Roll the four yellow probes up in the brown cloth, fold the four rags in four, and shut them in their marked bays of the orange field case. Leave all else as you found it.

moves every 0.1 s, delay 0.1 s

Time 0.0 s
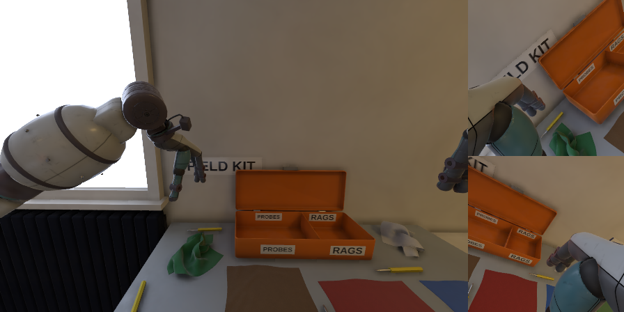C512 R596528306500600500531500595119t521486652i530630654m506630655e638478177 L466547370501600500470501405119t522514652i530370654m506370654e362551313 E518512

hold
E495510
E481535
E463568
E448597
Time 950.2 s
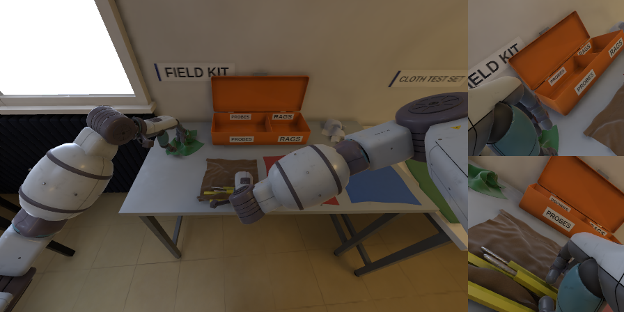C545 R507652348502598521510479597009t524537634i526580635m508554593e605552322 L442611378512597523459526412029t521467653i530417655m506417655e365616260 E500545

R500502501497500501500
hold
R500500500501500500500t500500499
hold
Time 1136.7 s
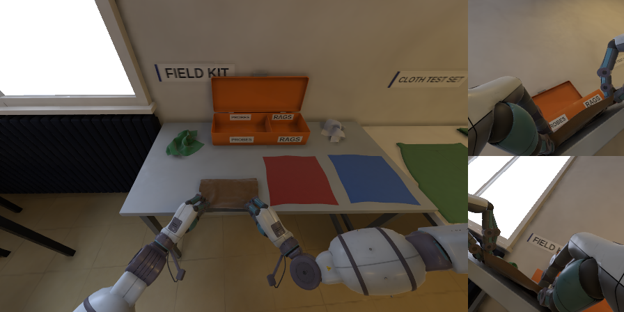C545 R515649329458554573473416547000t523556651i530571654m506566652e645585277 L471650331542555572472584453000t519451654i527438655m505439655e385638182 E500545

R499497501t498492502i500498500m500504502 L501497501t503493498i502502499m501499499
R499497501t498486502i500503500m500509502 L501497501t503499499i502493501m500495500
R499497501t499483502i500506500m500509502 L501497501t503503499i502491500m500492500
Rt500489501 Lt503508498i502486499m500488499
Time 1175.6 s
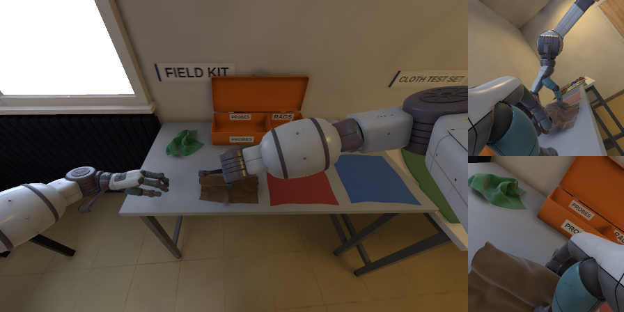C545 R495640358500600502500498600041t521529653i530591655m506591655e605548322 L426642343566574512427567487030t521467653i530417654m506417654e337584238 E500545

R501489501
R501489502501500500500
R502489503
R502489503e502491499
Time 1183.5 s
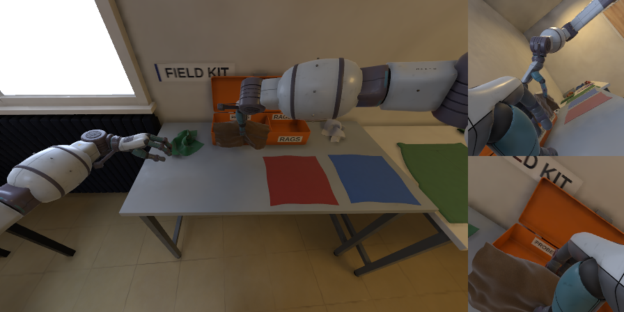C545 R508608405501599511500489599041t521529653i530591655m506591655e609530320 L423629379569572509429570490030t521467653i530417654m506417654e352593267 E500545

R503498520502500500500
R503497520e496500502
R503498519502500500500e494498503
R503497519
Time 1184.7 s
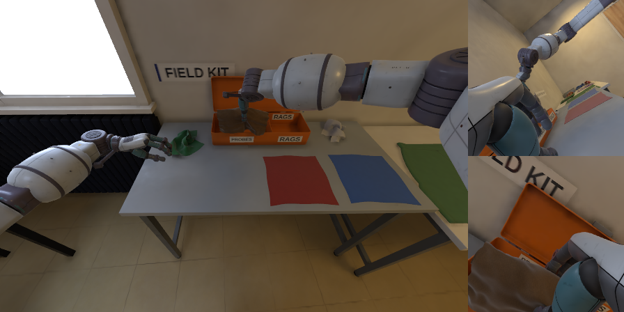C545 R510606429500598518500482598041t521529653i530590655m506591655e601532324 L423628379569572509429570490030t521467653i530417654m506417654e351593267 E500545

R501500520503500500500
R500500520503500500500
R499500519e489502505
R500500519503500500500e489501505
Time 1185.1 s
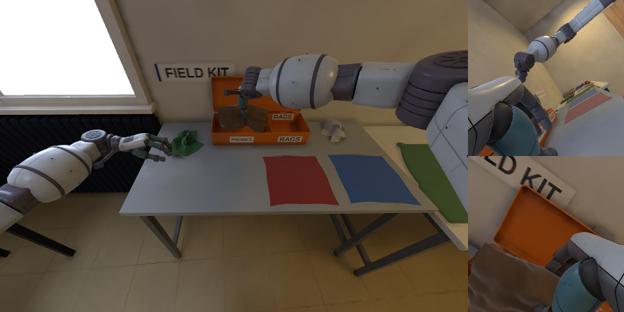C545 R510606437500598520500480598041t521529653i530590655m506591655e597534326 L423629379569572509429570490030t521467653i530417654m506417654e351593267 E500545

R501499520
R500501519503500500500
R500503519
R500505519502500500500
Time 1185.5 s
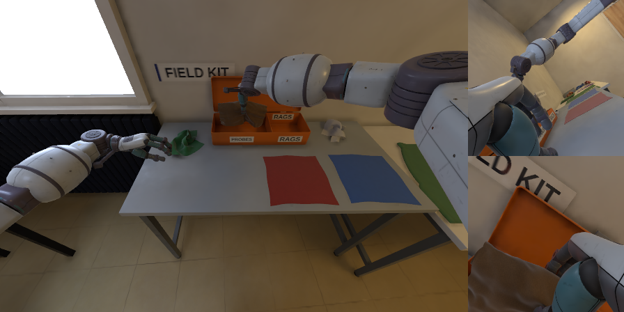C545 R510607445500597523500477597041t521529653i530590655m506591655e593535328 L423628379569572509429570490030t521467653i530417654m506417654e351593267 E500545

R500506519
R500508518
R500509517e486508504
R500510517e485506504
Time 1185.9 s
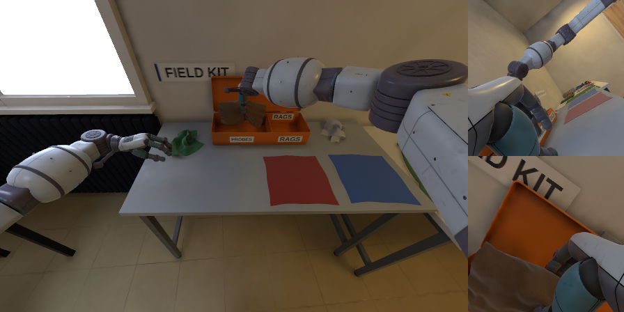C545 R510610453500597523500477597041t521529653i530590655m506591655e587539329 L423628379569572509429570490030t521467653i530417654m506417654e351593267 E500545

R501512515
R500514514
R500515512500501500500
R500516511499500500500
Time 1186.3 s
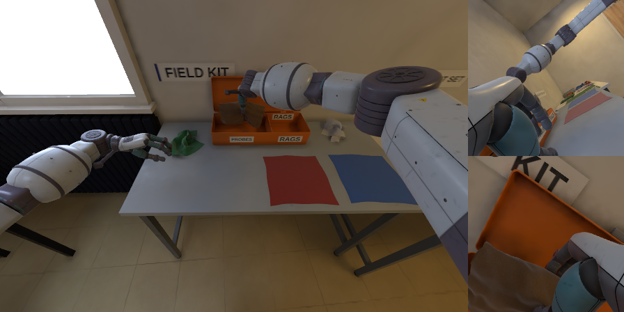C545 R510615459500597523500477597041t521529653i530590655m506591655e581542331 L423628379569572509429570490030t521467653i530417654m506417654e351593267 E500545

R500518508498500500500
R501518506497500500500
R500516503497500500500
R500513502497500500500
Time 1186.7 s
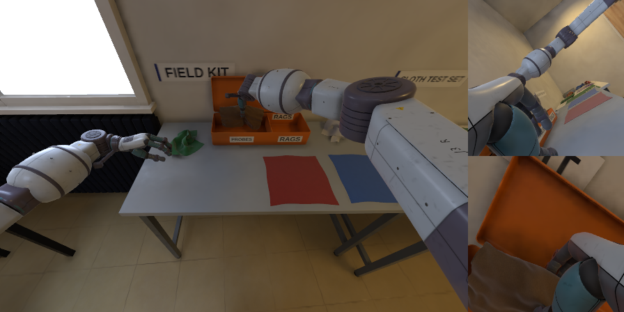C545 R510622462500598519500481598041t521529653i530590655m506591655e575548332 L423628379569572509429570490030t521467653i530417654m506417654e351593267 E500545

R499510501e491503501
R500506501
R501502500500500500500
R501502499
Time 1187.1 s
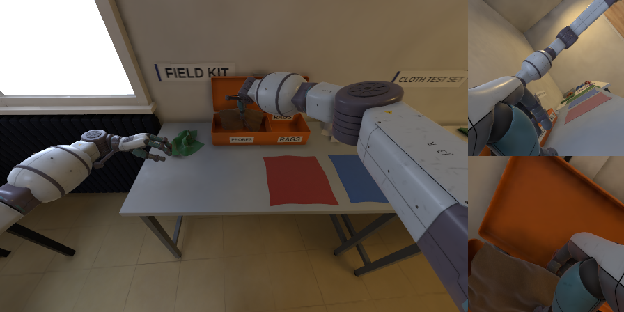C545 R510627463500599517500483599041t521529653i530590655m506591655e571550333 L423629379569572510429570490030t521467653i530417654m506417654e352593267 E500545

hold
hold
hold
hold
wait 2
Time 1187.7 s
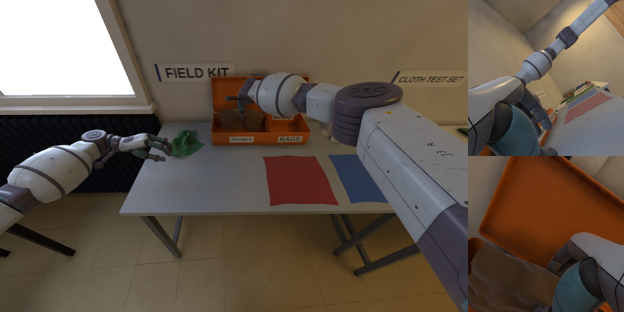C545 R510627463500599516500484599041t521529653i530590655m506591655e571550333 L423629379569572509429570490030t521467653i530417654m506417654e352593267 E500545

hold
hold
hold
hold
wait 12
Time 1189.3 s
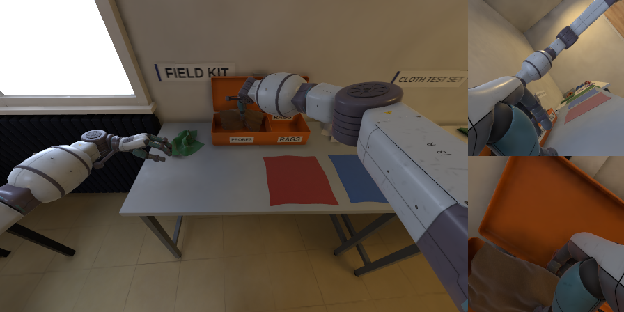C545 R510627463500599516500484599041t521529653i530589655m506591655e571550333 L423629379569572509429570490030t521467653i530417654m506417654e352593267 E500545

hold
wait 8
R500500500
R500501501499500500500
R500503501
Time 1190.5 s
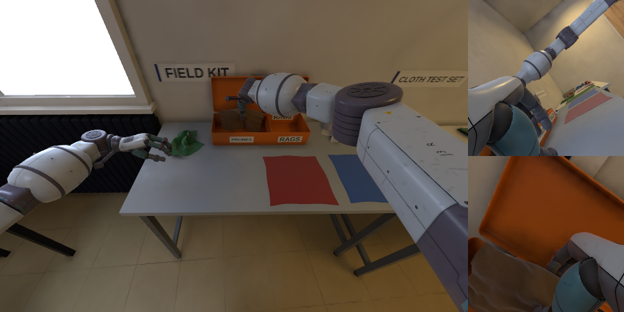C545 R510627463500599516500484599041t521529653i530589655m506591655e571551333 L423629379569572509429570490030t521467653i530417654m506417654e352593267 E500545

R499504500499500500500
R499506500499500499500
R500505501498501499500
R500505501
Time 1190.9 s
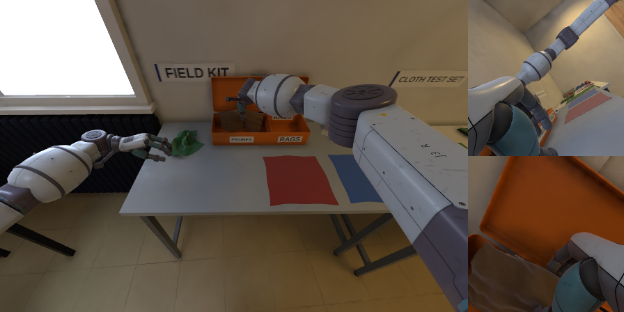C545 R510629463500599514500486599041t521529653i530589655m506591655e570552333 L423629379569572509429570490030t521467653i530417654m506417654e352593267 E500545

R499505500499500500500
R500506500499500500500
R500505501498500500500
R500505501
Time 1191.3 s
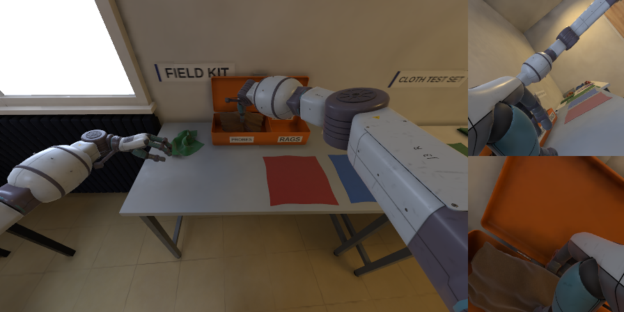C545 R510632463501599511500489599041t521529653i530589655m506591655e566554333 L423629379569572509429570490030t521467653i530417654m506417654e351593267 E500545

R500505501499500500500
R500506500499500500500
R500499500500500500500m500491498
R500499501499500500500
